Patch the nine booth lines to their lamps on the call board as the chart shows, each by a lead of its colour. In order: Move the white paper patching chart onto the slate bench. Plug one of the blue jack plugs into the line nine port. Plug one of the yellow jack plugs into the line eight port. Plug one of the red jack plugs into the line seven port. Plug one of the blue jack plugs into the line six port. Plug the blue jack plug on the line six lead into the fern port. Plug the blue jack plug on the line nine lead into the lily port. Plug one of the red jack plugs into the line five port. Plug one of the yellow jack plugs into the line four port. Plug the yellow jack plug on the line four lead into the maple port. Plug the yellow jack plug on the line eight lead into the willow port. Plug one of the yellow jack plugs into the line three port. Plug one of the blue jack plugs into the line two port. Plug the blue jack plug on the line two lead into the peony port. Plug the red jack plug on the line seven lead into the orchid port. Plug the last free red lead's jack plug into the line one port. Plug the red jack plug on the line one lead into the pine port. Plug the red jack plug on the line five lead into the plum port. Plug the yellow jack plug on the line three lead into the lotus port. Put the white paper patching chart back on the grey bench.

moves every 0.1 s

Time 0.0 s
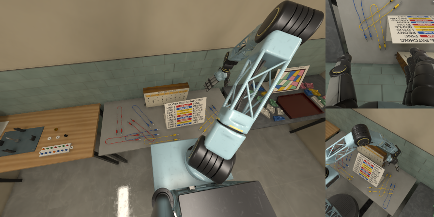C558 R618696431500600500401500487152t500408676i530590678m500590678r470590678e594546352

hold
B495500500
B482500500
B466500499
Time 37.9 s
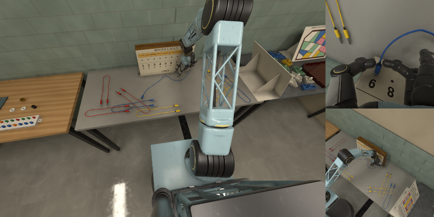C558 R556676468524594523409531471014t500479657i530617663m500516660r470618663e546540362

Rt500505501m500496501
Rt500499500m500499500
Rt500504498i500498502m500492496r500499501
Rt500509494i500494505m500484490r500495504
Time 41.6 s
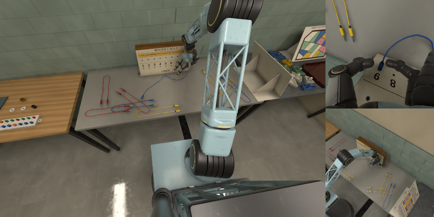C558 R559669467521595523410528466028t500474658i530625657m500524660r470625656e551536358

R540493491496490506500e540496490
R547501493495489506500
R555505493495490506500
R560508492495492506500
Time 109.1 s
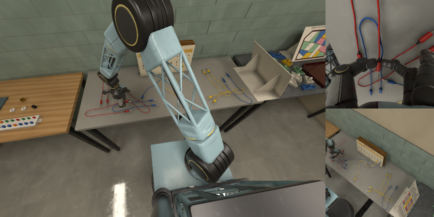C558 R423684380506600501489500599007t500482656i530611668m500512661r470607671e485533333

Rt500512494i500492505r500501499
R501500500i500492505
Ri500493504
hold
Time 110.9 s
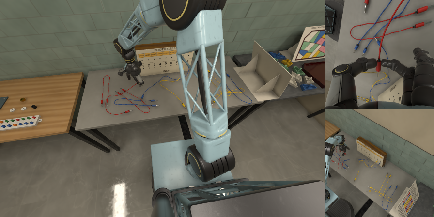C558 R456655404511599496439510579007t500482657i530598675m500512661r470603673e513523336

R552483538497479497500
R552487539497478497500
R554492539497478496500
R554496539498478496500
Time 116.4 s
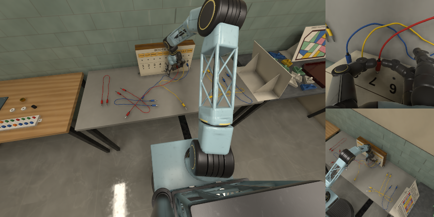C558 R531675465527595517408531477009t500480657i530598675m500513661r470603673e545544365

R502504496504492502500t500499500
R502504496503493502500t500499500m500501500r500499500
R502504497502496501500t500498500i500503498m500503499r500502499
Rt500495500m500505499r500503498
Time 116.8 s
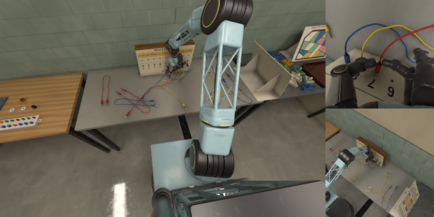C558 R531676464524594523409530471013t500479657i530599675m500515661r470604673e547541363

Rt500495500
Rm500502500
Rt500499500i500508495m500502500r500508494
Rt500505501i500523483m500496500r500523483
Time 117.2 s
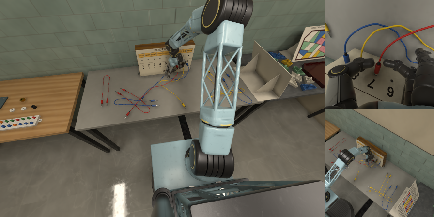C558 R531676464524594523409530471021t500475657i530604672m500519660r470603673e547541363

Rt500507501m500495500
Rt500506501
Rt500505501i500507495m500495500
Rt500498500m500495500
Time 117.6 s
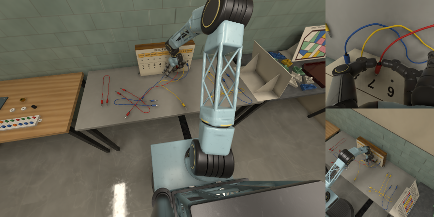C558 R531676464524594523409530471010t500481658i530625656m500514661r470623658e547541363

Rt500500499m500497498
Rt500506496i500495504m500489493r500498501
Rt500512493i500493506m500482487r500494505
Rt500514492i500492507m500479486r500491507
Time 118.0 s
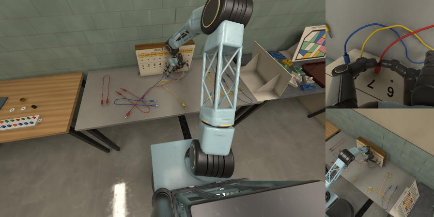C558 R531676464524594523409530471006t500481656i530620661m500511658r470617663e547541363

R500499501t500510495i500492506m500484491r500492506
Rt500511495i500492506m500484491r500494504
R500499502t500512495i500492506m500482490
R499499503t500514493i500492505m500479487r500501500
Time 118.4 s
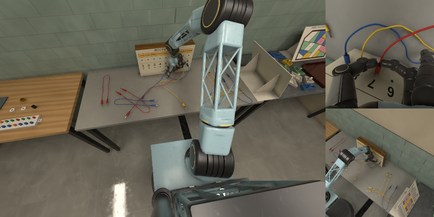C558 R531676464524594523409530471005t500483656i530612667m500511659r470605672e547541363

R499499505i500492505
R498500507i500494504m500478487r500503498
R498500510i500493504r500500499
R497499511r500497502
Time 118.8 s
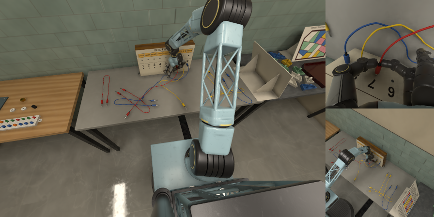C558 R531676466524594523409530471005t500483656i530603673m500511659r470607671e547542364

R497499512i500497501
R497500511500499500500i500498501r500494503
R497499510i500497501r500498501
R497499511
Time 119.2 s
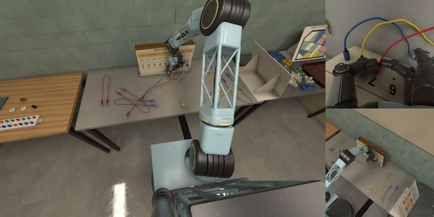C558 R531676468524594524410531470005t500483656i530599675m500511659r470602673e547543365

R497500511501500501500i500497501r500497501
R496499513i500497501r500497501
R500501501499500500500
Ri500498501m500477486r500496502
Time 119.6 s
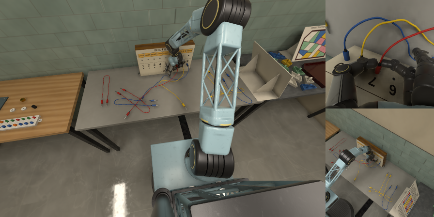C558 R531676467523594524410530469004t500483656i530595676m500511659r470600674e547543364

hold
hold
hold
R499501502t500513494m500479487r500499500
R499501501t500507496i500509496m500487492r500507496
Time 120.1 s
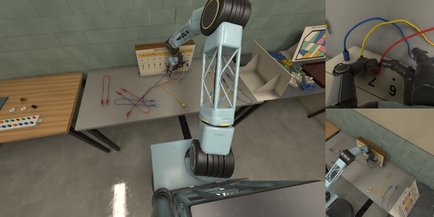C558 R531676468524594524410530470004t500483656i530595676m500511659r470596676e547543364

Rt500498500i500517491m500502498r500520488
Rt500491503i500521487m500512501r500522486
Rt500491503i500522484m500514501r500519487
R500500500t500490503i500514489m500514502r500513490
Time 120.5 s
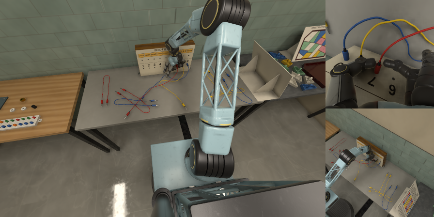C558 R531676468524594524410530470021t500477658i530618662m500521660r470619662e547543364

R501494496t500492502i500510492m500506501
R504486491t500493501m500501500
R514482486499498502500t500498500m500498500
R527483482498496503500t500502499
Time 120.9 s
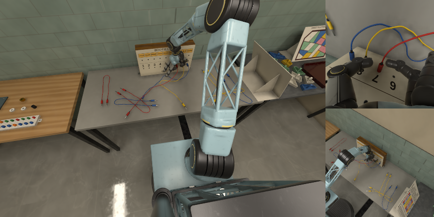C558 R535671463522595523410529468030t500471659i530625656m500524660r470625657e550539360

R544490482497494504500
R554496483497493505500e540489482
R561502485496494505500e539493485
R563503486496495505500t500501500e542498487
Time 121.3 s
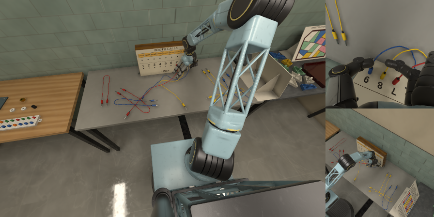C558 R556670456514597521412522459027t500474658i530625657m500524660r470625657e564534353

R563506487496497505500e545503489
R565507488496500505500
R564508490496502505500
R564509491496503505500
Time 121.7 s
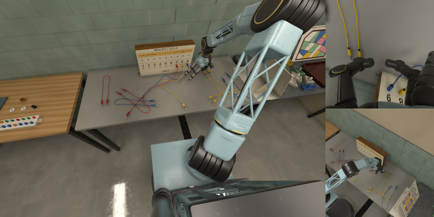C558 R583673451508599515411513457026t500474658i530625657m500524660r470625657e582536348

R564510491497504505500
R564510492497504504500
R563510492497505504500
R563509492496505505500
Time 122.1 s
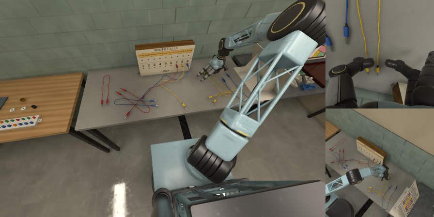C558 R609677448502599510407505463026t500474658i530625657m500524660r470625657e599542345

R564508492496505505500
R562507492497504505500
R553509493497504504500
R543512494498503504500
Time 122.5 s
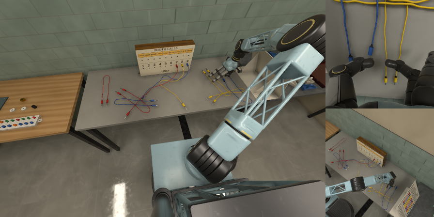C558 R633680444495600505405497468026t500474658i530625657m500524660r470625657e613552343

R526514497499502502500
R513514499
R503508500500501500500
R501504500
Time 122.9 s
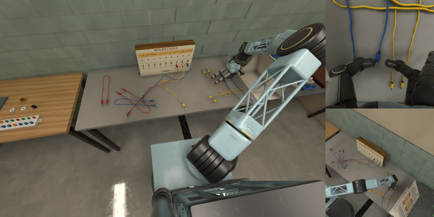C558 R639685443493600505405495470026t500474658i530625657m500524660r470625657e618558344

hold
hold
R499500500
hold
hold
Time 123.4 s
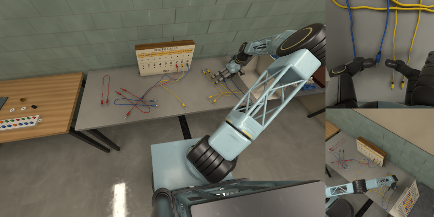C558 R639685444493600505405495470026t500474658i530625657m500524660r470625657e618558344

R499505499
R499511498
R499517498
R500518499
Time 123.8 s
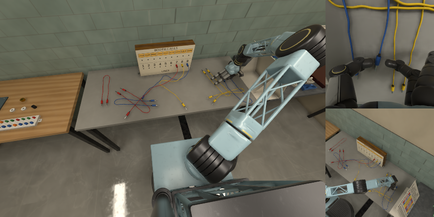C558 R638689443493600505405495470026t500474658i530625657m500524660r470625657e619560345

R500515499
R500510500
R499505500
R499504500
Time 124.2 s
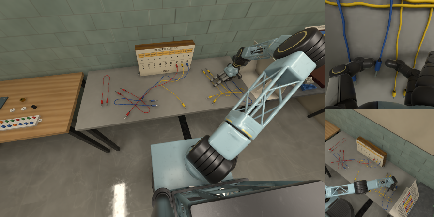C558 R639694443493600505405495470026t500474657i530625657m500524660r470625657e620562346

hold
hold
hold
R499503499t500501501m500497500
R499503498t500503501m500495500
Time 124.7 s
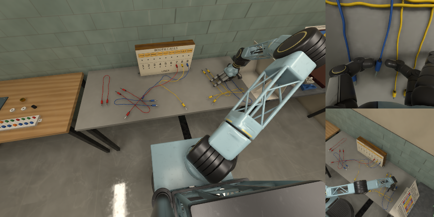C558 R639694443494600505405496470024t500475657i530625657m500522660r470625657e620562346

hold
Rt500503501m500495500
Rt500503501m500495500
Rm500495500
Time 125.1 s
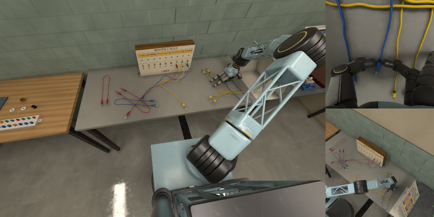C558 R639694443494600505405496470015t500478657i530625657m500516660r470625657e620562346

Rt500503501m500495500
Rt500503501m500495500
Rt500500501m500497498
Rt500504498i500496503m500490494r500497503
R499501499t500509495i500493506m500483489r500493506
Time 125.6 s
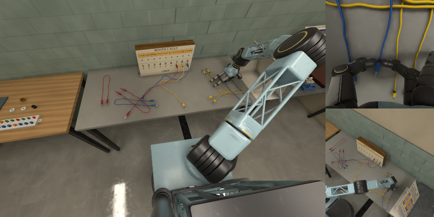C558 R639694443494600505405496470010t500480657i530624657m500513659r470624657e620562346

R499497499t500511495i500493506m500482489r500491508
R499493500t500512495i500492506m500482490r500492507
R499489500i500492506m500482490r500492506
R500486500t500512494i500492506r500492506
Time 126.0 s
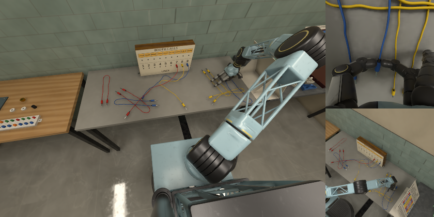C558 R638692442493600505405495470008t500481657i530615665m500512659r470614666e619560345

R500483500i500492505m500481489r500494504
R500482500i500492505r500494504
R500483500i500492505r500497502
R500490500i500492505r500497502
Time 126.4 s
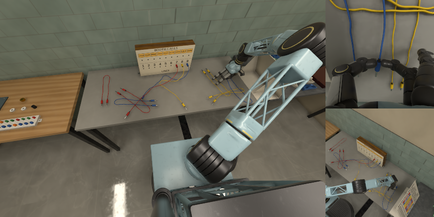C558 R638685442493600505405495470007t500481657i530606671m500512659r470607671e618557343

Ri500492504
R500500500
hold
Ri500496501
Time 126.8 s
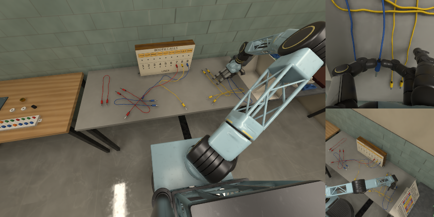C558 R638684442493600505405495470007t500481657i530598675m500512659r470606672e618557343

hold
R499495500
R497486500
R487476501500500498500
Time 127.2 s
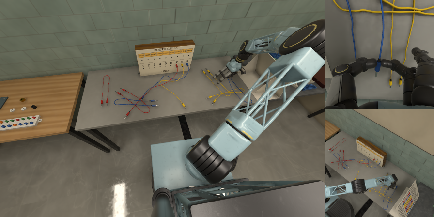C558 R637680442493600505405495470007t500481657i530594676m500512659r470606672e617555342

R474467503500501497500
R459463505500501496500
R449463506501500495500
R443466505501500495500
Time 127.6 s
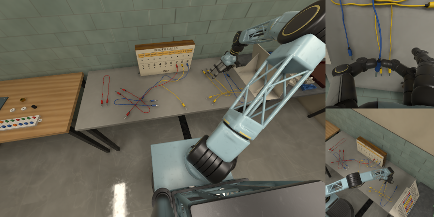C558 R620666445500600507404502471007t500481657i530594676m500512659r470606672e605543341

R441469504501500495500
R440473504501500494500e462475498
R438477503500500494500
R435483504500500495500
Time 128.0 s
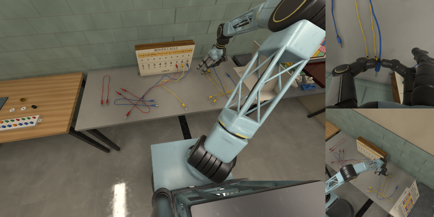C558 R595655446508599508405510471007t500481657i530594676m500512659r470606672e589532340

R434489504501500495500
R434494505501500495500
R434495506501500495500
R434498508500501496500
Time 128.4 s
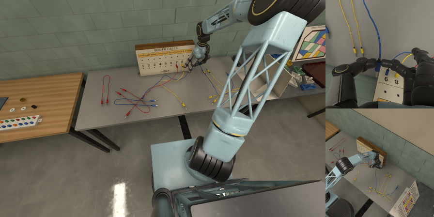C558 R568652449515598510406517472007t500481657i530594676m500512659r470606672e572527342

R434502508500500496500
R435509506501500495500
R437518503502499495500
R441529499501499495500
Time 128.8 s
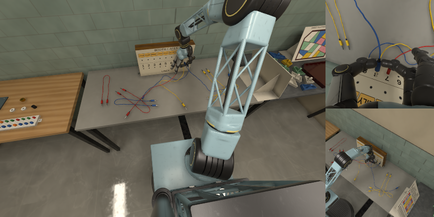C558 R541657451522597511407524472007t500481657i530594676m500512659r470606672e557529349

R447537496501499495500e467515521
R454539496501499496500e471517521
R462535500501499497500e474519520
R473526506501499498500e480518517
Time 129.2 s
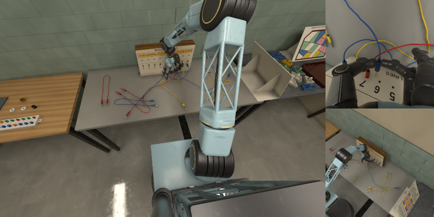C558 R523673451527595512409530471007t500482657i530594676m500512659r470606672e544536358

R484515511501499499500e488514513
R493505510e495508508
R498501506e499504504
Re500501501
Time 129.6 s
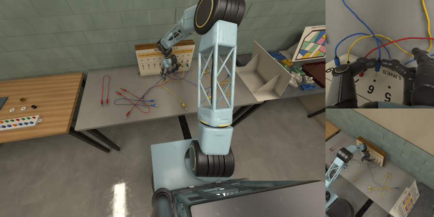C558 R520675455528595513409530471007t500482657i530594676m500512659r470606672e541541362

hold
hold
hold
hold
R500499501500501499500
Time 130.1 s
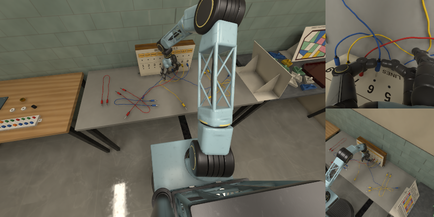C558 R520675454528595513409530471007t500482657i530594676m500512659r470606672e541541362

R499499502500502499500
R498499503500503500500
R499499503
R500499504501501500500
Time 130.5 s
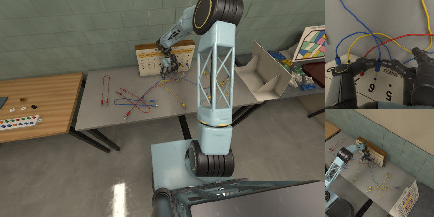C558 R520675456528595512409531474007t500482657i530594676m500512659r470606672e540541363

R499500505
R499500506
R499500506
R499501505
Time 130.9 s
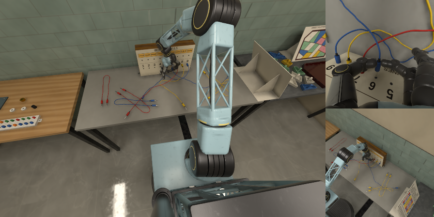C558 R519675458529595512409531474007t500482657i530594676m500512659r470606672e540543364

R499501505
R500501505
R500501504
R499500504
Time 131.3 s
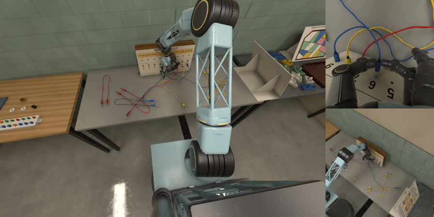C558 R519675460529595513409531474007t500482657i530594676m500512659r470606672e539544365

R499499505
R499499506
R499500506
R499500506
